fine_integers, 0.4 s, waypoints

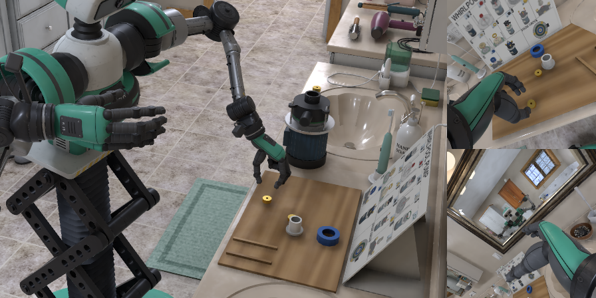R 426 -334 585, 31 95 -4, 95 -31 6, 96, tips 15 -12 123, 21 106 124, 4 106 125, -13 107 122, -28 104 102. L 411 273 82, 0 -13 -99, -97 -26 3, 36, tips 15 -22 124, 23 -72 125, 6 -73 125, -10 -40 66, -22 -39 59. Base. Camera 1015 -1106 1077, -41 75 -51, 87 50 4
42575,-33375,58498,-14501,-11254,-14559,9600,1495,-1203,12306,2111,10564,12424,395,10633,12532,-1255,10668,12163,-2813,10436,10223,41103,27319,8232,24142,-18481,1188,3554,1533,-2187,12407,2347,-7222,12514,609,-7260,12471,-985,-4022,6565,-2169,-3892,5912,0,0,0

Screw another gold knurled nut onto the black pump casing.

42629,-33417,58425,-14501,-11255,-14558,9600,1492,-1200,12307,2112,10562,12425,393,10631,12533,-1256,10666,12164,-2814,10435,10224,40929,27220,7032,26757,-16483,115,3686,1535,-2177,12394,2385,-7288,12554,610,-7205,12467,-996,-4019,6536,-2123,-3925,5868,-5,4,3
